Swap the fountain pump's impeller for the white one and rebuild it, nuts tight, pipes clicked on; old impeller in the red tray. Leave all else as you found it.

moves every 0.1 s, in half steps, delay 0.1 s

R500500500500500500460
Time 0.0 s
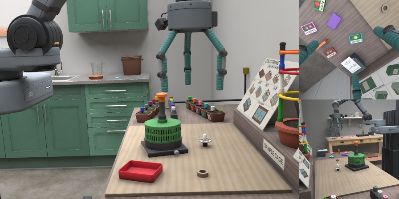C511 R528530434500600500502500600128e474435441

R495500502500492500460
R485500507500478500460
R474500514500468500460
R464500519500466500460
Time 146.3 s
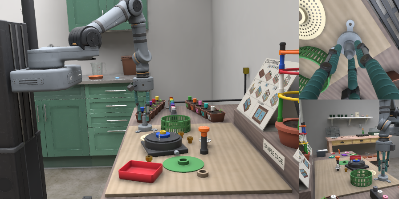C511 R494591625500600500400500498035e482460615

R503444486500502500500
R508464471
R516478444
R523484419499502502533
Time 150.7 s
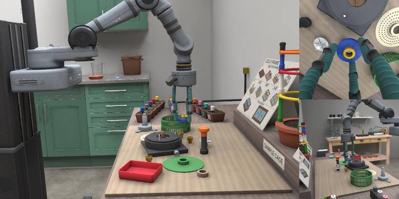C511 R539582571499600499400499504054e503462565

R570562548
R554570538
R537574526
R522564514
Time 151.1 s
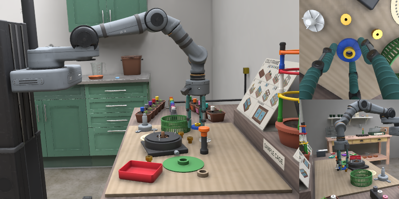C511 R554594582499600499400499504054e510483573

R511548504
R504526501
hold
hold
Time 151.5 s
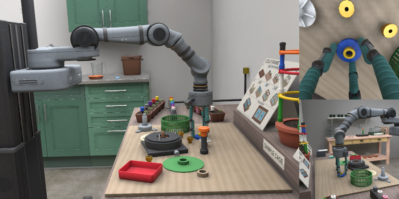C511 R557605584500600500400500504054e511494575

R502502501500500500511
hold
hold
hold
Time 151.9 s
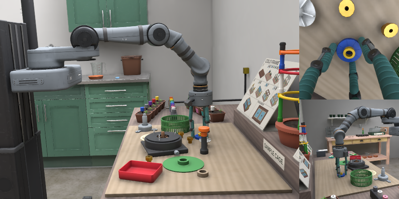C511 R557605584501600500400501504061e511494575

hold
hold
R499488497
R499466497
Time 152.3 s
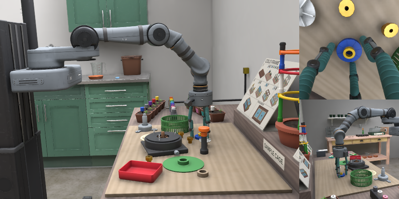C511 R557605584501600500400501504066e511494575

R492442493500500500463
R476426485
R458426470
R440436455
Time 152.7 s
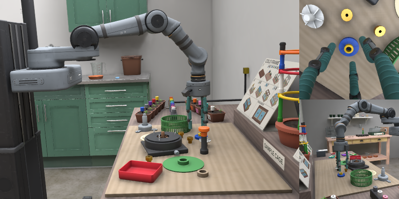C511 R553592581502600500400502504059e510482573

R427452444
R419468441
R416482438
R414492437
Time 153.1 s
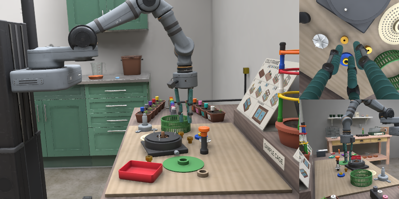C511 R537582569502600500400502504028e503462565

R413500435
R416506438
R427512448
R446514462
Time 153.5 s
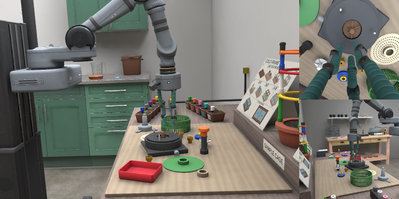C511 R519583556502600500400502504029e498454555

R469512478
R488506492
hold
hold
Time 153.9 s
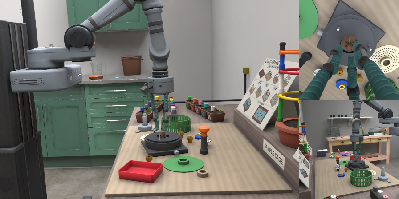C511 R513584552501600500400501504028e497454551

R500514500
R500528500
R500530500
R500526500500500500479
